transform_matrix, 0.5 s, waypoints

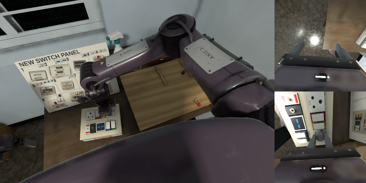R 389 33 82, 0 0 -100, 98 -20 0, 28. L 332 421 126, 0 0 -100, 0 -100 0, 110. Base. Head -20 60. Camera 117 -20 698, 47 -17 -87, -34 -94 0
right matrix: 0.197 0.980 -0.002 0.389 0.980 -0.197 -0.001 0.033 -0.002 -0.001 -1.000 0.082; gripper: 0.028
left matrix: 1.000 0.000 -0.002 0.332 0.000 -1.000 -0.002 0.421 -0.002 0.002 -1.000 0.126; gripper: 0.110
base: 0.000 0.000 0.000
head: -0.348 1.049

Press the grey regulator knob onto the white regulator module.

right matrix: 0.197 0.980 -0.002 0.388 0.980 -0.197 -0.001 0.033 -0.001 -0.002 -1.000 0.071; gripper: 0.001
left matrix: 1.000 -0.001 -0.003 0.332 -0.001 -1.000 -0.002 0.421 -0.003 0.002 -1.000 0.126
